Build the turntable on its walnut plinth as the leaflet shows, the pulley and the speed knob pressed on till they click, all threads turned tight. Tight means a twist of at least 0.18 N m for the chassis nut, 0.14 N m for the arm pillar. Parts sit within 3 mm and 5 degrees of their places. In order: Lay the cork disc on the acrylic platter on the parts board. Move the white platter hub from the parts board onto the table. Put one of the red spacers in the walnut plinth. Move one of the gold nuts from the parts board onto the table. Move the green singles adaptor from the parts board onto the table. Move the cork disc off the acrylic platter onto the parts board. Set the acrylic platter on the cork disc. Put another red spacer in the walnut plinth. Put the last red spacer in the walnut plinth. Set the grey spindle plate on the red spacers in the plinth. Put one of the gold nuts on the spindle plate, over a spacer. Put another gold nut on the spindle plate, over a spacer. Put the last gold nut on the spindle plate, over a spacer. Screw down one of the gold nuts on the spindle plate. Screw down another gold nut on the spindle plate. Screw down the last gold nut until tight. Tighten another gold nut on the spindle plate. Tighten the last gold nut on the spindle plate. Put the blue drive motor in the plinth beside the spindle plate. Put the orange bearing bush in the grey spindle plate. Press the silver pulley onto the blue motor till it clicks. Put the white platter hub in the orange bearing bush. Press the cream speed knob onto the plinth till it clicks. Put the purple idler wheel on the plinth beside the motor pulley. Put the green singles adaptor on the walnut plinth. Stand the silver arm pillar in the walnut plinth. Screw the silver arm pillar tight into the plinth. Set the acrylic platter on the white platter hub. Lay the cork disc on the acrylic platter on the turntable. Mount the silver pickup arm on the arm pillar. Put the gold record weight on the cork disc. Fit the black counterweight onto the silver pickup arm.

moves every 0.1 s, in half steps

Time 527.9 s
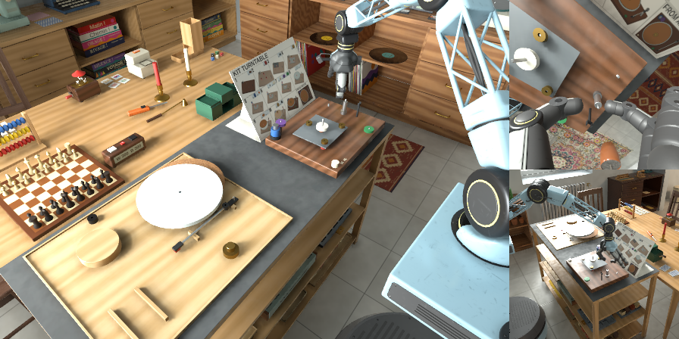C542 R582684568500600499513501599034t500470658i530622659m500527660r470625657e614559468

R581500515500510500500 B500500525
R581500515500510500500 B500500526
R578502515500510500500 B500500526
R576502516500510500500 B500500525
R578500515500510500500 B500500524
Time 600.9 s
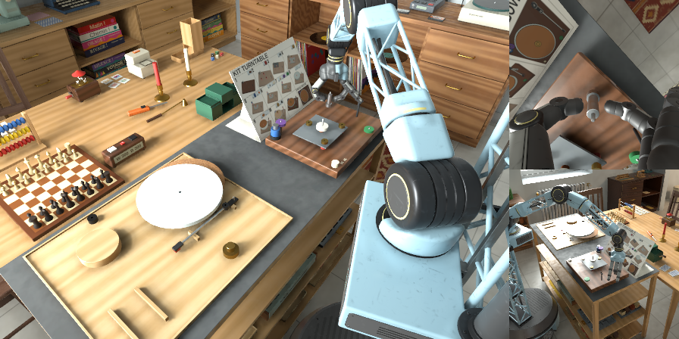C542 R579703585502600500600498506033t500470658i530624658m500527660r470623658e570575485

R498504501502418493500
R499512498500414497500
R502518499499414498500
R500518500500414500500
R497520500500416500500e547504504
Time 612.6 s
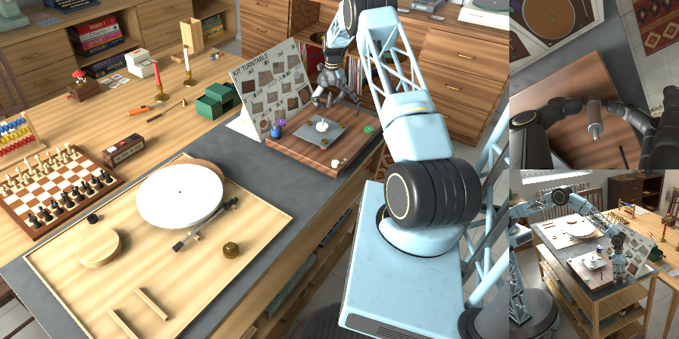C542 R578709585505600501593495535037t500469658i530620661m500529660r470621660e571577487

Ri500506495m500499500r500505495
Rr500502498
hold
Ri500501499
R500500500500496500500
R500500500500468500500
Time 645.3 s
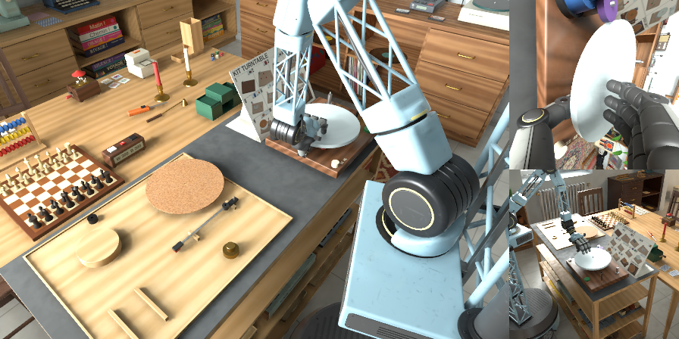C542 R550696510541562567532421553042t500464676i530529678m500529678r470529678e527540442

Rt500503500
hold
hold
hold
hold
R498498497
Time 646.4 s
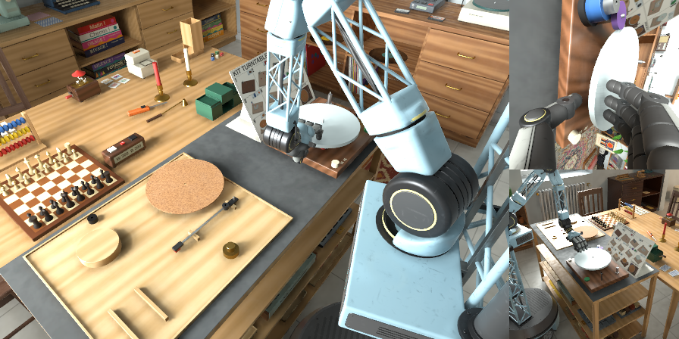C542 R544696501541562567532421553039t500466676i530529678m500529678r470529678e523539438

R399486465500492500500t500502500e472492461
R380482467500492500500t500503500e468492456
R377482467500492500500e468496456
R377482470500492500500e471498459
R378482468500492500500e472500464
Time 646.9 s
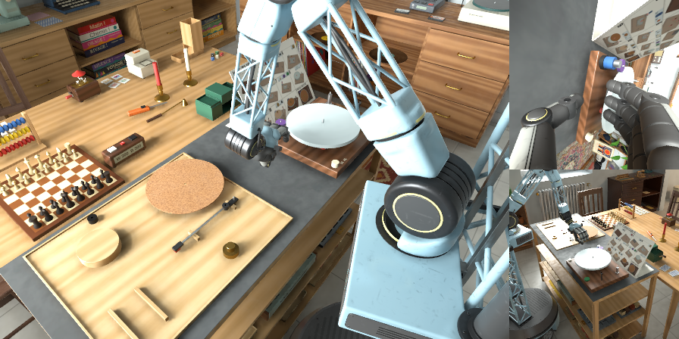C542 R515692493536562570528421555036t500469676i530529678m500529678r470529678e515538427

R379482466500490500500e472502468
R378482464500490500500
R381484462500490500500
R383486457500490500500
R386488449500490500500
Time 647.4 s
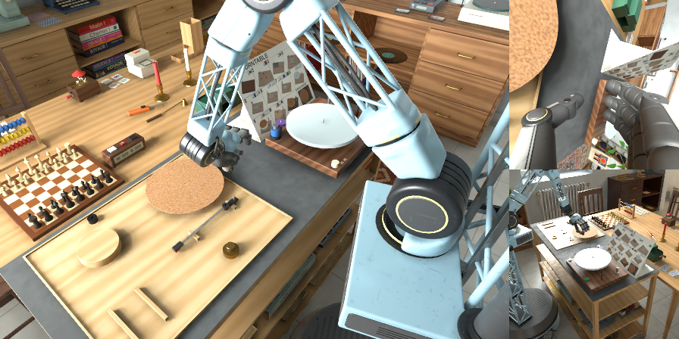C542 R483687483530562573523421557036t500469676i530529678m500529678r470529678e507539419

R389490443500490500500
R393494432501490502500
R399498424501490502500
R408502415500488500500
R415506409500488500500
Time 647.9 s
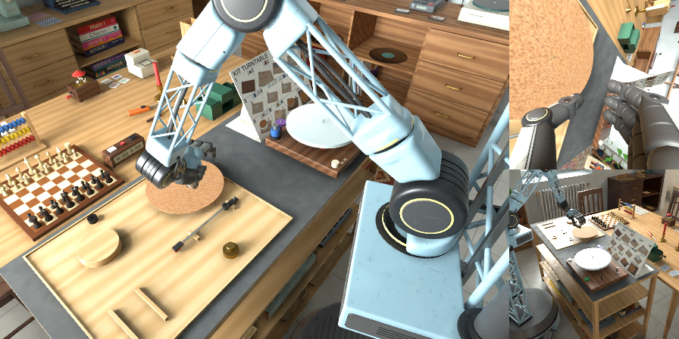C542 R453686462522562576517421559036t500469676i530529678m500529678r470529678e497544410

R422508401500488500500
R430514398500488500500
R432526398498488501500
R439542406498490501500
R454570429501494502500
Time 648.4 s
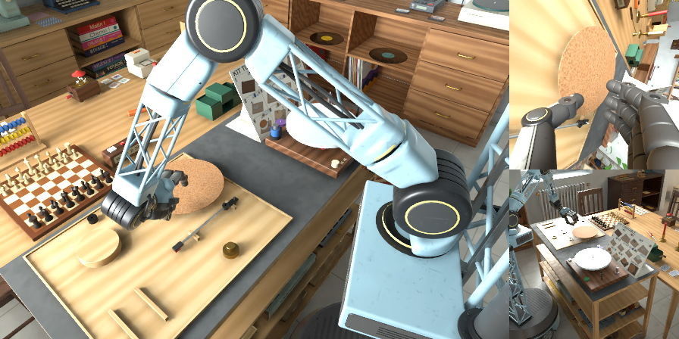C542 R434694436515562577511422561036t500469676i530529678m500529678r470529678e486552398

R474588457501496502500
R488564481
R496522495
hold
R501500502
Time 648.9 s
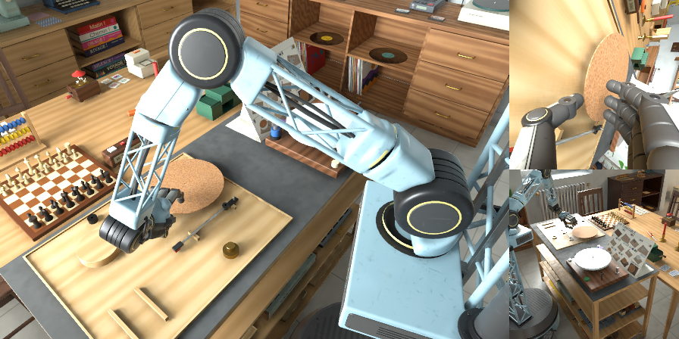C542 R432704432513562578511421561036t500469676i530529678m500529678r470529678e479562395

hold
hold
R501498502
hold
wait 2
R503516513
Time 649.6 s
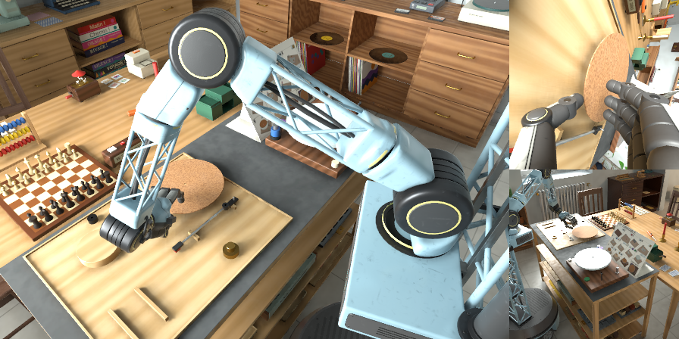C542 R432704433513562578511421561036t500469676i530529678m500529678r470529678e479562396

R504530528
R507526538
R506512533
R505502522500498500500
hold
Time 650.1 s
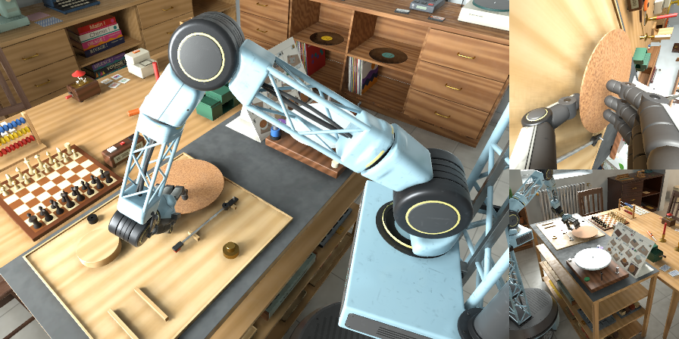C542 R433709440513562578510421561036t500469676i530529678m500529678r470529678e478565399

hold
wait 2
Rt500501500i500498500m500498500
Rt500504500i500495500m500495500r500496500
Rm500495500
Rt500504500i500495500m500495500
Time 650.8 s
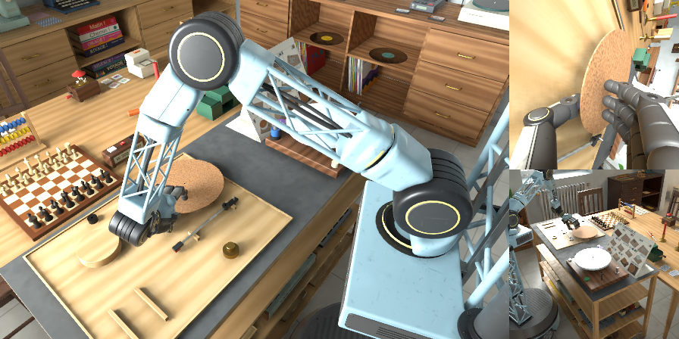C542 R433709440513562578510421561029t500472676i530525678m500524678r470526678e478565399

Rt500504500i500495500m500495500r500496500
Rt500504500i500495500m500495500
Rt500504500i500495500m500495500r500496500
Rt500504500i500495500m500495500r500496500
Rt500504500i500495500m500495500
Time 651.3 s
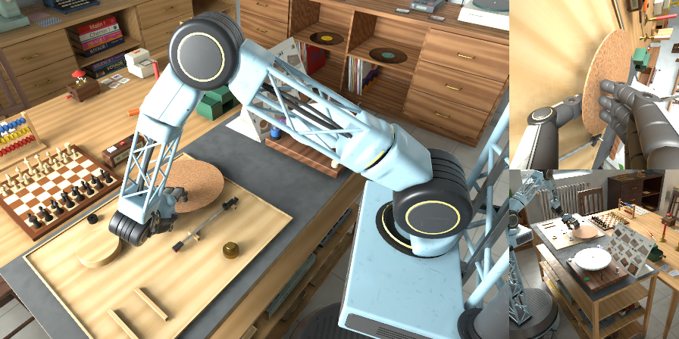C542 R433709440513562578510421561016t500478676i530518678m500517678r470521678e478565399

Rt500504500i500495500m500495500r500496500
Rt500504500i500495500m500495500r500496500
Rt500504500i500495500m500495500
Rt500499501i500495500m500499500r500496501
Rt500499500i500500499r500496500
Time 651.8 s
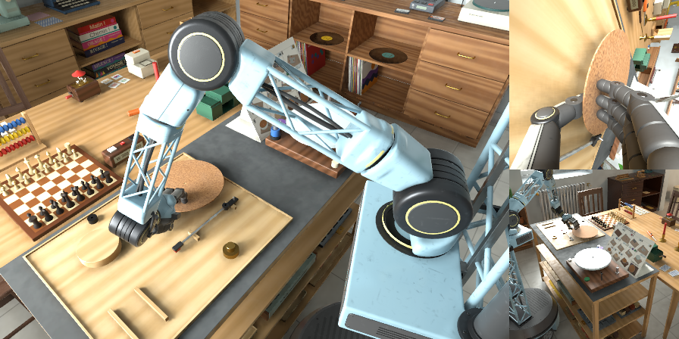C542 R433709440513561578510421561010t500480676i530512679m500513679r470516678e478565399

Ri500501499r500496500
Rr500495500
Rr500495500
Rr500495500
Rt500505499i500498500m500497499r500499499
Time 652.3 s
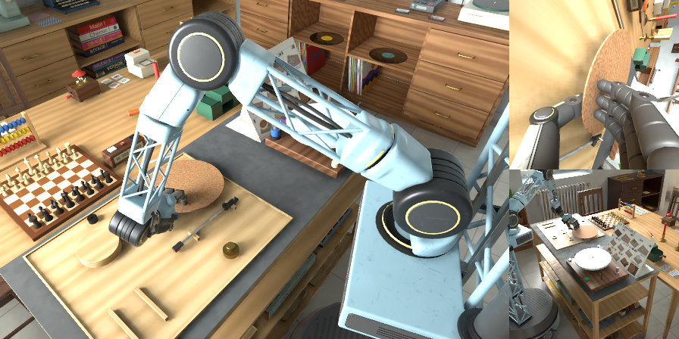C542 R433709440513562578510421561011t500479676i530514678m500513678r470511679e478565399

Rt500514495i500494498m500492497r500495497
Rt500521491i500490496m500489495r500491495
Rt500521490i500489495m500488495r500489495
Ri500488495m500487495r500487495
Rt500518492
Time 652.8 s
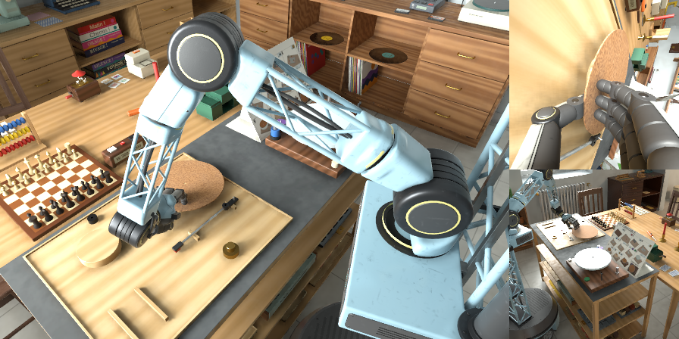C542 R433708440513560579510420559005t500484674i530513677m500512678r470511678e478565399

hold
Ri500488495m500487495
hold
R499502493497500500500
R494490467510500497500
R489478437525500496500
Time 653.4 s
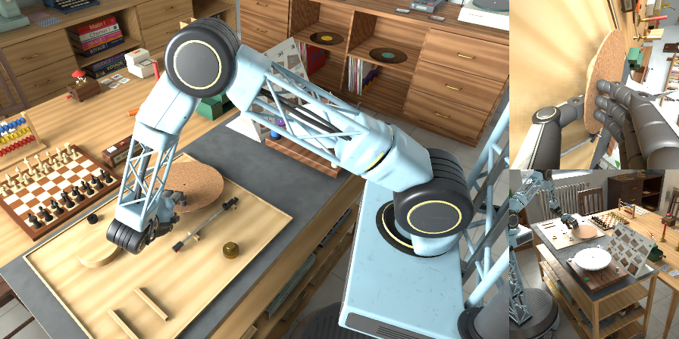C542 R433707437514555583509416554002t500485674i530511677m500510678r470509677e476566396

R487468429535500496500
R491464441536500494500
R493462455538500493500
R492460458539500492500
R493458462541500493500i500489496m500489495r500490495
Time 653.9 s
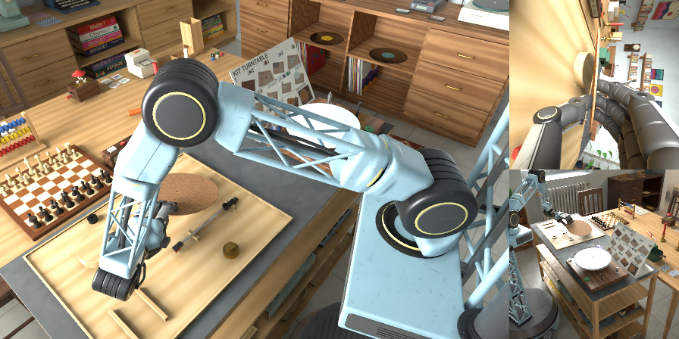C542 R430696423516523596503403523000t500488673i530510676m500509677r470508677e469575375

R497458470539500495500
R498472484525500496500
R499490493
hold
R500498500503500500500
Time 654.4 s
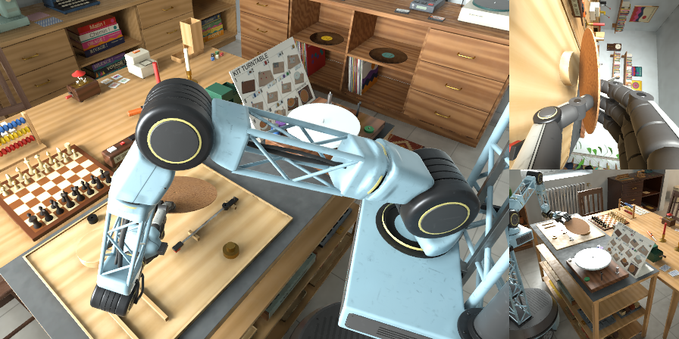C542 R430691420517509598501400509000t500488673i530509677m500508677r470508677e467580367

Rt500513495m500489495r500489495
R501494502
R506462513500502500500
R514428527
R527416550500504500500
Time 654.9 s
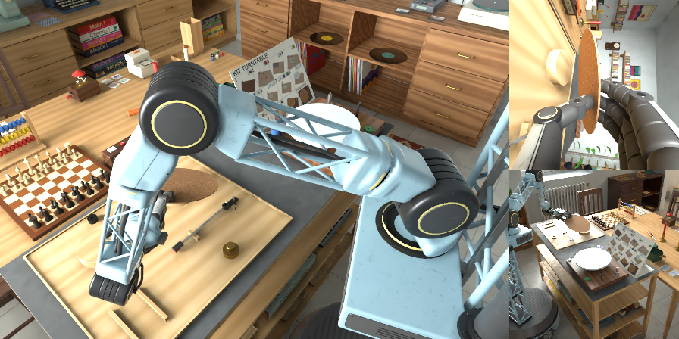C542 R432681424517509598502400509000t500488673i530509677m500509677r470508677e470574368

R535424567503506500500
R539432576503506500500
R542436579502506499500
R547440580502506499500t500512496i500488495m500488495
R550448583502508499500
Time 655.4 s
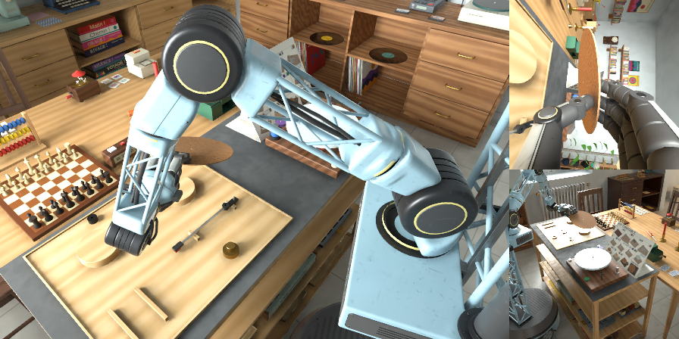C542 R442665442522508597502400508000t500488673i530509677m500508677r470508677e480557378

R556458584500508500500
R561468584501508502500
R566476583503508500500
R569482581502508499500
R573486580502506499500
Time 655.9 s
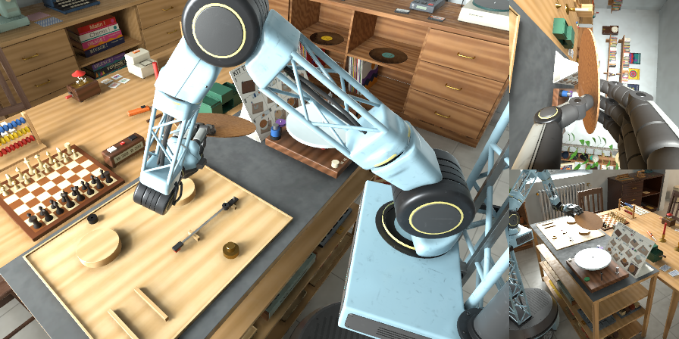C542 R460657467529507595502400507000t500488673i530509677m500508678r470508677e488548389

R577492579502508499500
R579496575502508499500
R581500571500508500500
R586500567500508500500
R589500565502508499500
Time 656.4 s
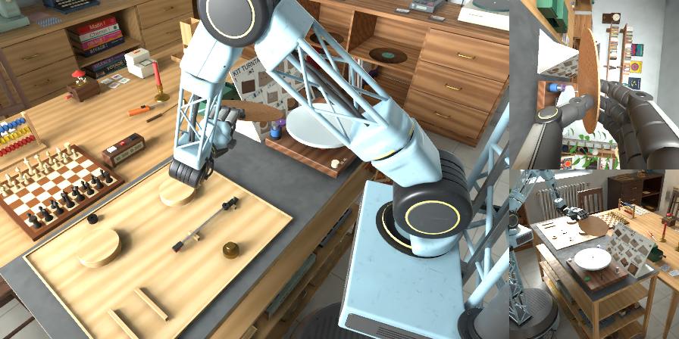C542 R480656484535507593502400506000t500488673i530509677m500508678r470508677e493544399

R591500561503508500500
R594500555501508502500
R595502550500508500500
R597506549502508499500t500511495i500488493m500488494r500488494
R599510545502508499500
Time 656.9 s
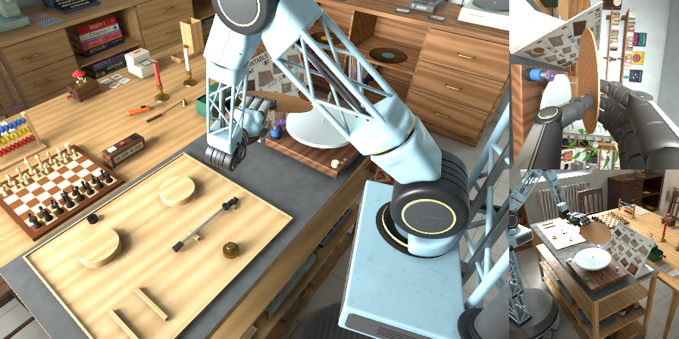C542 R508657500542505590502400504000t500488673i530509677m500508678r470508677e498543409

R601512541502508499500
R603512534500508500500e517504545
R603514528500508500500e519506546
R605514524502510499500
R603516521502510499500
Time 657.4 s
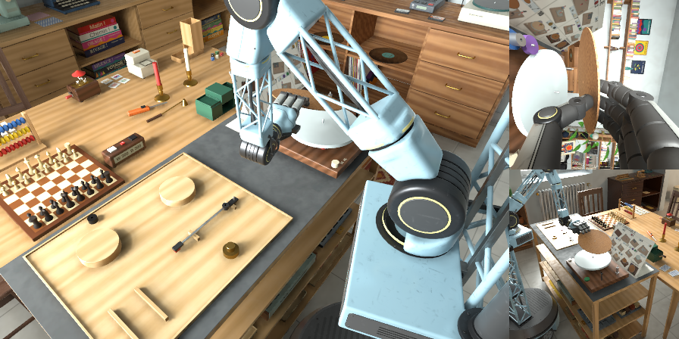C542 R536661508550504587502400503000t500488673i530509676m500508677r470508677e502545421

R592532517500508500500
R578550512498506501500
R545566505494504502500t500511496m500488494
R516570500488502507500
R499556498478500514500
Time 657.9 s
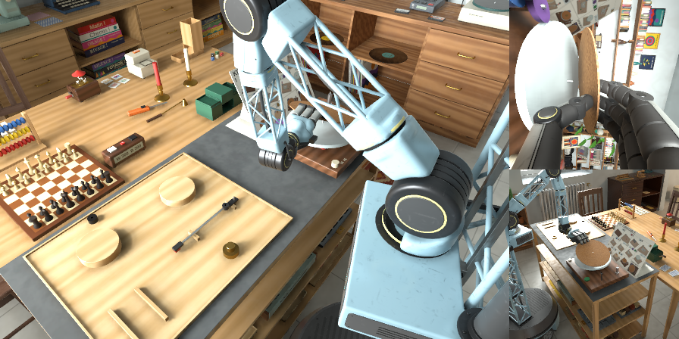C542 R549674510552509585504400508000t500488673i530508676m500508677r470508677e500555432

R499536498471500518500
R502518499468500520500
R500510500466500522500
R498506501466500522500
R501504502466500522500i500490495
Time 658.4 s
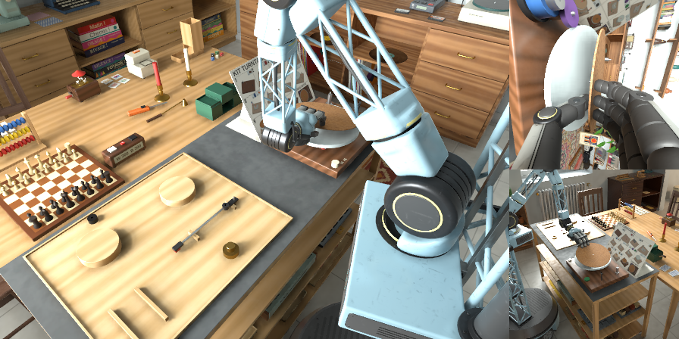C542 R549681510548543577523410537000t500486675i530507675m500507677r470507677e515540431

R501504502465500520500
R501504502466500519500
R501502502478500514500t500515493i500492496m500490495
hold
hold
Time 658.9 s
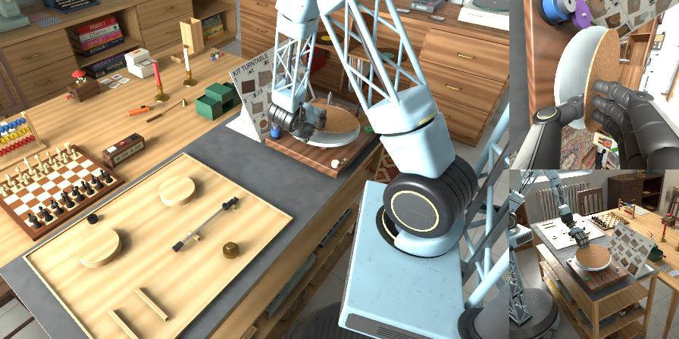C542 R549682510542561567532421552000t500484675i530507675m500507677r470507676e528530429

hold
R500500497
Rt500517493i500492497r500490496
R499500498
hold
R500508500
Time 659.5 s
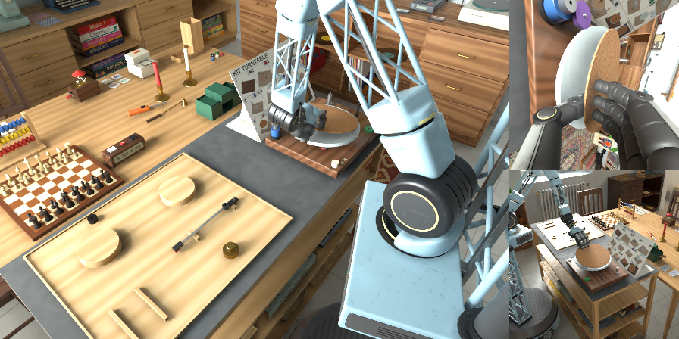C542 R549682510542561567532421552000t500484676i530507675m500507676r470506676e528530429

R499516498
R499518498e500510516
R500518500e501510517
R502520499e496510514
R500520500t500519492i500493497r500491496
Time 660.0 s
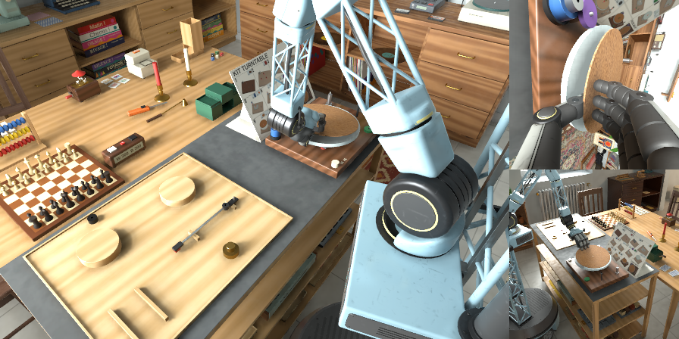C542 R549686509542560568532420551001t500483676i530507676m500507676r470507677e526533432

hold
R501508502
hold
hold
hold
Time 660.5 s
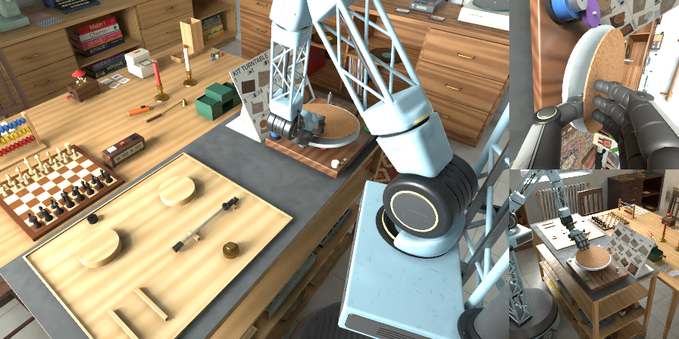C542 R549688509543560568531420551002t500483676i530508676m500508676r470507676e525535433

R500502500t500514494i500494498m500492497r500492497
R496502495t500505498i500498499m500497499r500497499
R492502486t500499500i500501500m500501500r500501500
R486502476
R481502469t500499500
